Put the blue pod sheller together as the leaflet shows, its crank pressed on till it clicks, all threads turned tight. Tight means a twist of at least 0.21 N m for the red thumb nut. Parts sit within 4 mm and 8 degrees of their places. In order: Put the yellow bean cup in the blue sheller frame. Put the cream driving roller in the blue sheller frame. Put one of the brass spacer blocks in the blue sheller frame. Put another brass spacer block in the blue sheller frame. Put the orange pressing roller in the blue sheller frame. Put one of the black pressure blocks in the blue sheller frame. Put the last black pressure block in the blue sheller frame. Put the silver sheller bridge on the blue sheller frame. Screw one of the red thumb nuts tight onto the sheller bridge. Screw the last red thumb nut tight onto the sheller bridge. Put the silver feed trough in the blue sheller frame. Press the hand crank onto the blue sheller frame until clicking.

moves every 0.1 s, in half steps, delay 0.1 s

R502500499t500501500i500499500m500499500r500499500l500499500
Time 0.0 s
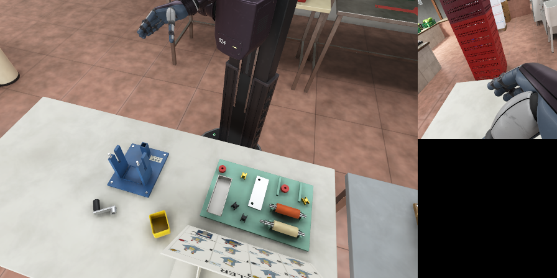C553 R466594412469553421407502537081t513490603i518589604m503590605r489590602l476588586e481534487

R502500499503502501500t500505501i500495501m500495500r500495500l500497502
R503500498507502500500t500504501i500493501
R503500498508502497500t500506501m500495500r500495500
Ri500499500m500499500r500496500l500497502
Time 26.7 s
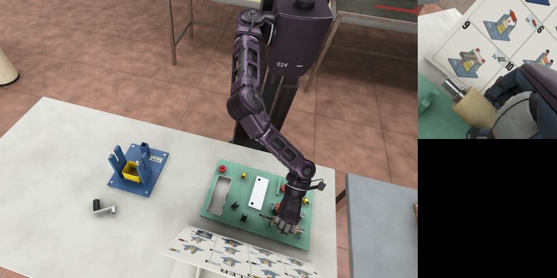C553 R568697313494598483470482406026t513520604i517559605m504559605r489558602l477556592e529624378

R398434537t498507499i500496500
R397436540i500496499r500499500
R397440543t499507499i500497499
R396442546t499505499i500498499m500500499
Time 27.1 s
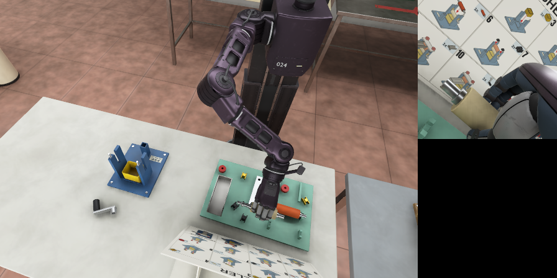C553 R548684320495598483470482406027t512519605i518558606m504559605r490558602l477556592e507613382

R398444549t499504499e408452564
R397446550i500499500m500501500
R396448553t500507499i500497500m500499500
R400452555t500512498i500495499m500498500r500498499e416484599
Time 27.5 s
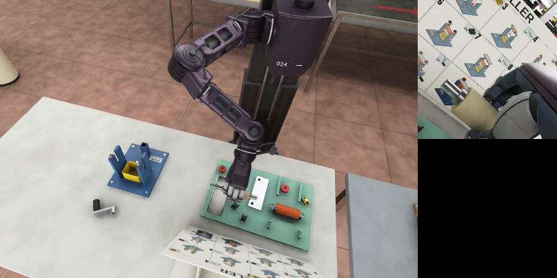C553 R525673330495598483470482406028t512518605i518558605m504559605r490558602l477556592e486603396

R397454557t500515496i500493498m500497499e419498614
R395458558501498502500t500512497i500494498
R393466555t500508498i500496499m500499500
R391474552500498500500t499507499
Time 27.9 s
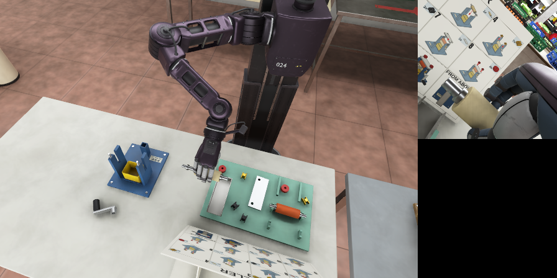C553 R503663342495598483471482406026t513520604i518558605m503559605r490558602l477556592e470601420

R387486549t500509498
R386494545t500510498i500495499m500498499
R386504541t500509498
R384510537
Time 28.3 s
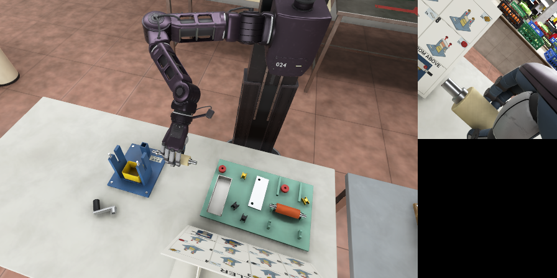C553 R479660353495598483472482406027t513519605i518558605m503559605r490558602l477556592e462606443

R384518534501498502500
R385522532
R394522528
R409520525
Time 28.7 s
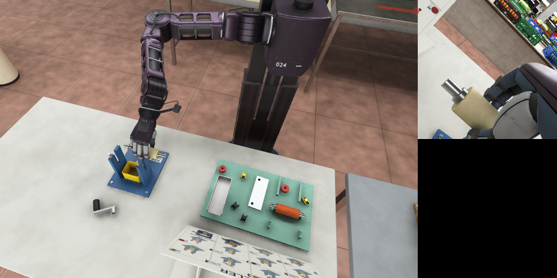C553 R454664360496599483472483405027t513519605i518558605m503559605r490558602l477556592e462611455

R431522518
R454524513
R477530505
R494532502
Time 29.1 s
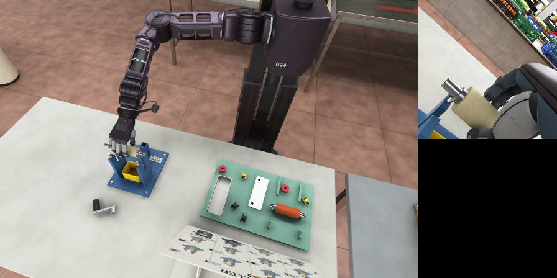C553 R438669364495598483472483405027t513519605i518558605m503559605r490558602l477556592e462611456

R503520501
hold
hold
hold
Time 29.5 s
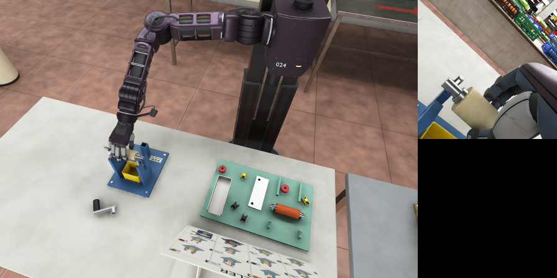C553 R437674365495598483472483405027t513519605i518558605m503559605r490558602l477556592e462611454

hold
hold
R504498500
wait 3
R504498500502496506500
R504502500502494511500
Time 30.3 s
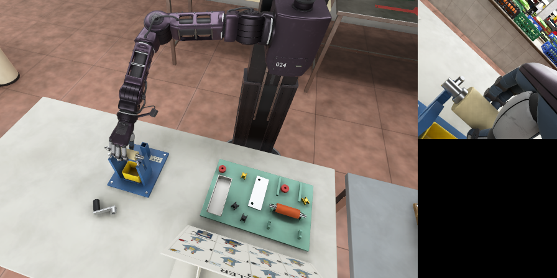C553 R437674365495598484473483405027t513519605i518558605m503559605r490558602l477556592e462611454

R504516500503496508500
R504530502
R503540501
R503546501
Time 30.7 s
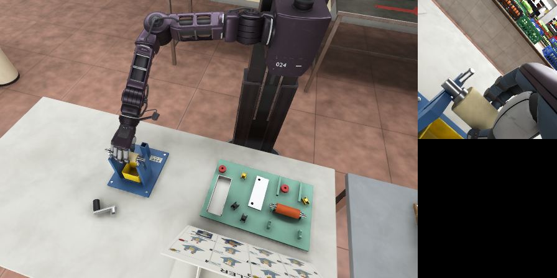C553 R437679365491598485476483404027t513519605i518558605m503559605r490558602l477556592e462611452

R503548501t499510498m500499500
R504546502
R504542502
R506536501
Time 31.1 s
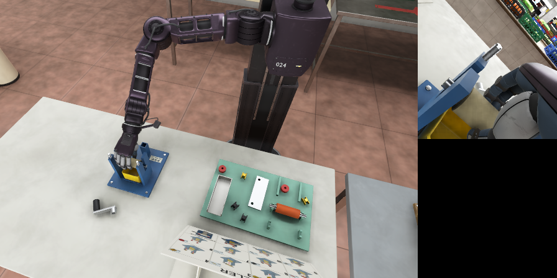C553 R437690365491598485476483404027t512520605i518558605m503559605r490558602l477556592e462612447

R506520501
hold
Rt499508498i500496499
R504498502
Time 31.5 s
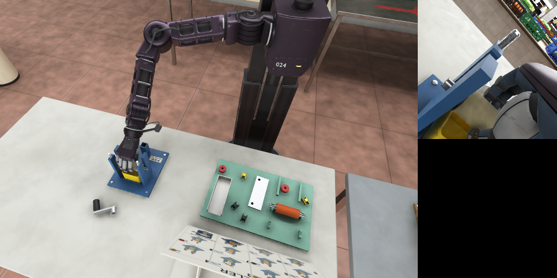C553 R437693364491598485476483404027t512520605i518558605m503559605r490558602l477556592e462614444

hold
Rt499506499i500497500m500499500
Rt500502500i500499500r500499500
Rt500499500i500501500m500501500r500501500l500501500
Rt500497500i500503500m500504500r500504500l500504500
Rt500495500i500505500m500506500r500506500l500506500
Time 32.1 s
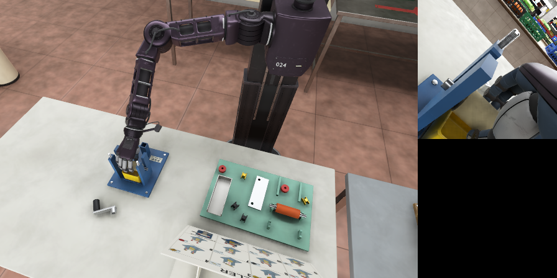C553 R437693364491598485476483404028t513518605i518559605m503559605r489559602l477556592e462614444

Rt500493500i500507500m500506500r500508500l500511500
R503498501t500495500m500504500
Rr500503500l500507500
Rm500501500
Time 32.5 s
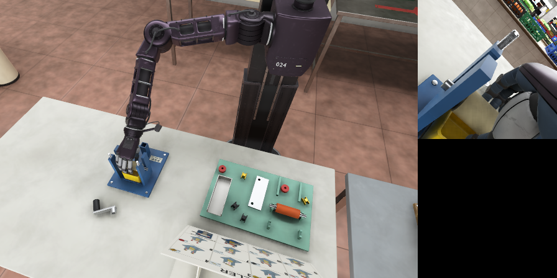C553 R437693365491598485476483404041t512512605i518566605m503565605r489566602l477566592e462614444

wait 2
Rt500501500
hold
Re502506503
hold
Re503510508
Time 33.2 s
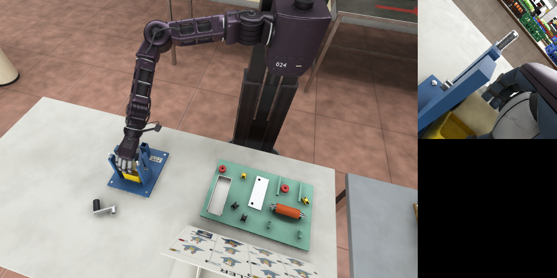C553 R437693364491598485476483404042t512512605i518567605m503566605r489567602l477569592e462614444

hold
Re503512508
hold
hold
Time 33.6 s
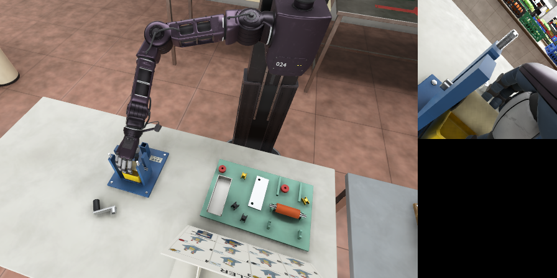C553 R437693364491598485476483404042t512512605i518567605m503566605r489567602l477569592e463616446

hold
hold
R504476500
R507450500
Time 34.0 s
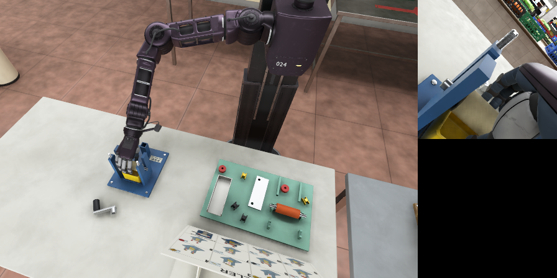C553 R437693365491598485476483404042t512512605i518567605m503566605r489567602l477569592e463617446

R507432500499500498500
R512424497497502495500
R527418487493504485500
R542416477490508473500
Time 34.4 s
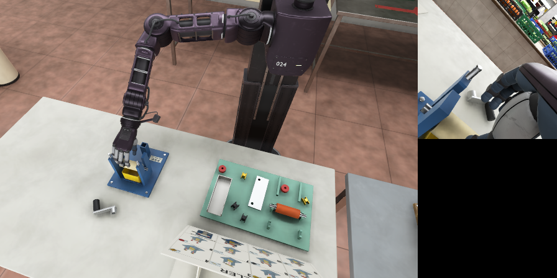C553 R438678364493598483474482405042t512512605i518567605m503566605r489567602l477569592e462612451

R551424472487510465500
R556434469486512464500
R558438468486514459500
R559438466486516457500
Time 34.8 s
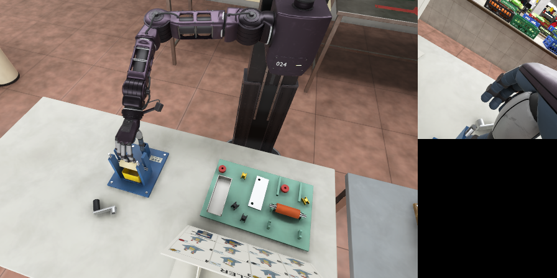C553 R449663357515595474463481409042t512512605i518567605m503566605r489567602l477569592e462610454

R559436466487516454500
R562434467487518451500
R565434468490518447500
R563434469490518444500
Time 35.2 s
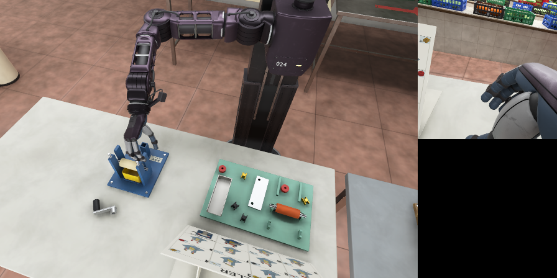C553 R462649350542582461446489417042t512512605i518567605m503566605r489567602l477569592e462609453

R562434467491520442500
R559436469491522442500
R557436470493524438500
R554438472495524437500
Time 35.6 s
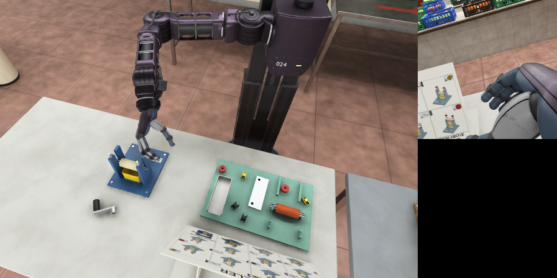C553 R475634343565556448433509426042t512512605i518567605m503566605r489567602l477569592e462609451

R550442475498524435500
R549446476499524432500
R544452476502526430500
R539458479504528428500
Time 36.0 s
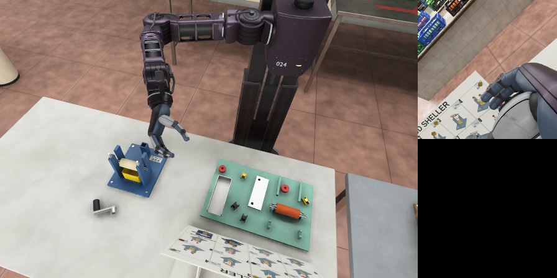C553 R485621337573520435434541438042t512512605i518567605m503566605r489567602l477569592e462609447

R536466482507528429500
R534474483508528428500e501498483
R531484485510528427500e501498483
R530492488512528426500e502502482
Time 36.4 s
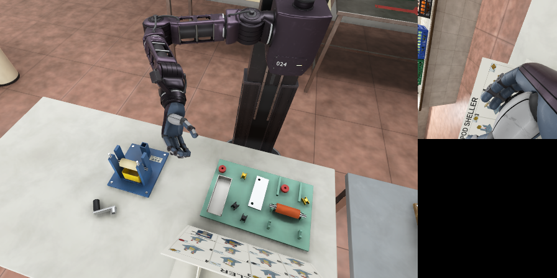C553 R492614332561488421453574452042t512512605i518567605m503566605r489567602l477569592e462609443

R528502492514530426500e502506484
R526510495517530427500
R525520498517530427500
R526532500520530428500
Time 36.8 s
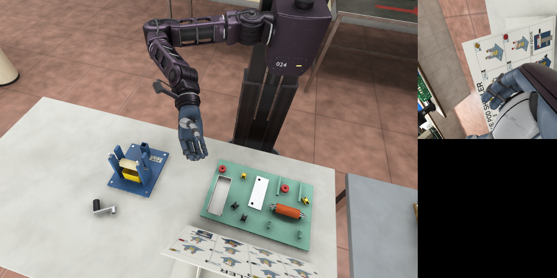C553 R496614330531472409490594467042t512512605i518567605m503566605r489567602l477569592e463610439

R528542503524530430500
R529550508525530429500
R531556511526530433500
R533562514527530435500
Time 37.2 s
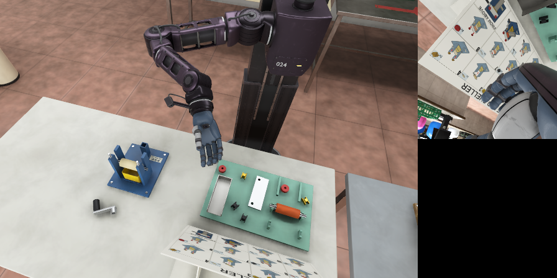C553 R500624331497480402533592480042t512512605i518567605m503566605r489567602l477569592e464613436

R538568518530530436500
R539572523529530438500e506518487
R542574525531530442500
R546576530532528443500
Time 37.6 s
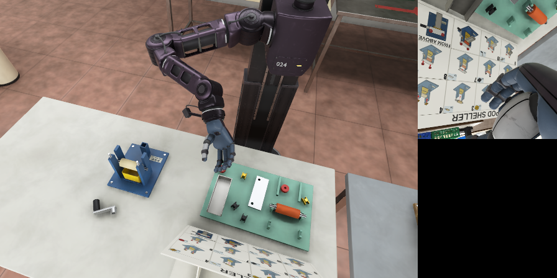C553 R507640335472508404568572486042t512512605i518567605m503566605r489567602l477569592e465618432

R548580533533526448500
R549580535534526449500
R550578537535526451500
R549578540535524454500
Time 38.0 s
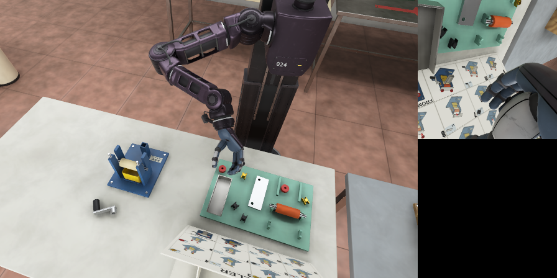C553 R516657342464542417588545485042t512512605i518567605m503566605r489567602l477569592e467625429

R550578541534524457500e511532495
R550572541534522461500e510526493
R550570541534520464500
R549570542533518467500
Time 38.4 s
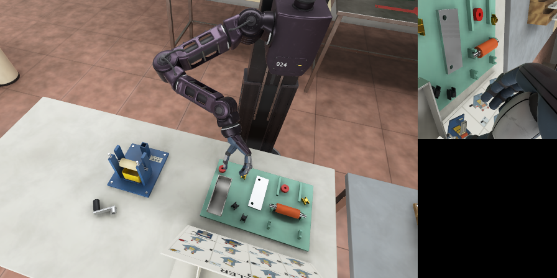C553 R527674351469571437595521477042t512512605i518567605m503566605r489567602l477569592e470632427

R546566542531516470500
R545564540529516472500
R543564537529514474500
R536562534526512478500
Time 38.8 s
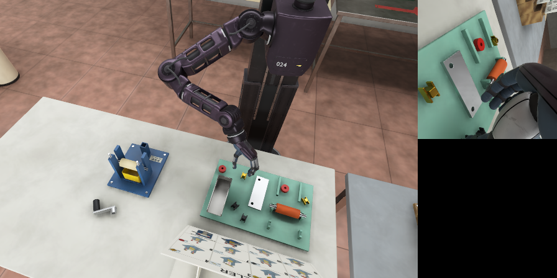C553 R537690360481589458595505468042t512512605i518567605m503566605r489567602l477569592e473640427

R526560526521508484500e516538511
R519552519512506490500
R511532510
R504510502502500499500
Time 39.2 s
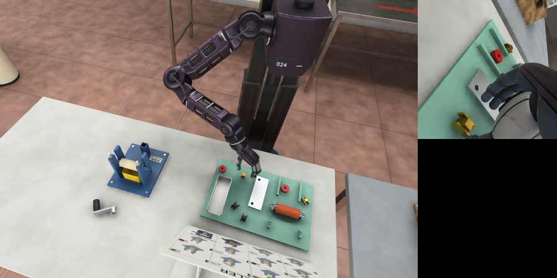C553 R542702365488595471593500463042t512512605i518567605m503566605r489567602l477569592e477647429

hold
hold
hold
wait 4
R496510498500502500500t500505500i500495500m500495500r500495500l500496500
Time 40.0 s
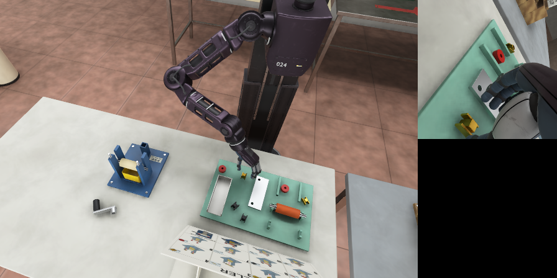C553 R542702365489595471593500463042t512512605i518567605m503566605r489567602l477569592e477648429

R492520495
R493528497500502500500t500505500i500495500m500495500r500495500l500496500
R500530500t500505500i500495500m500496500r500495500l500496500
R503520501t500504499i500498500m500499500l500496500
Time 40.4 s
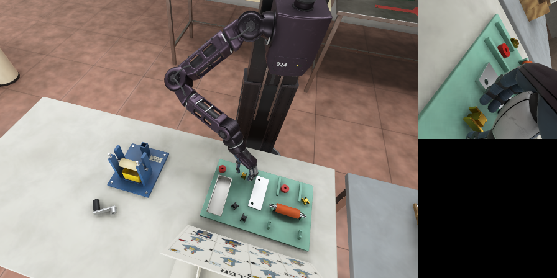C553 R540707365488595471592500462032t512517605i518562605m503561605r489562602l477565592e478649430

Rt501512497i499493499m500497499r500498500
Rt500505499i500497500m500498500
Rt501512497i500493498m500496499
Rt500499502i500496501m500496501r500495500l500495500
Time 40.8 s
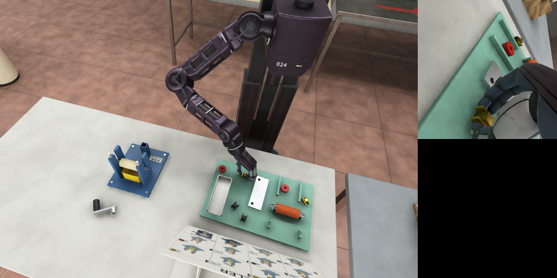C553 R541708365488595471592500462019t513525603i518556605m503558605r489559602l477561592e478650430

Rt500499502m500496501
Rt500493502i500502501m500496501r500495500l500495500
Rt500501499i500499499m500500499r500495500l500494500
Rt501511497i500493498m500497499r500498500l500498500
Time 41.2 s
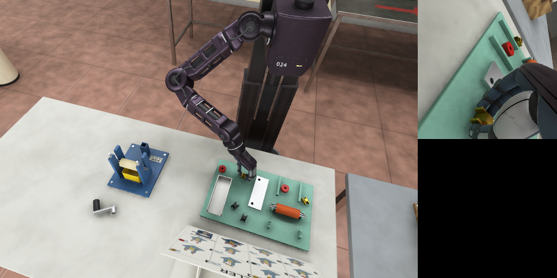C553 R541708365488595471592500462018t513523605i518555606m503554606r489554602l477556592e478650430

Rt501517495i500490497m500496498
Rt501515496i500491498r500495500l500496500
hold
Ri499491497m500495498r500496500
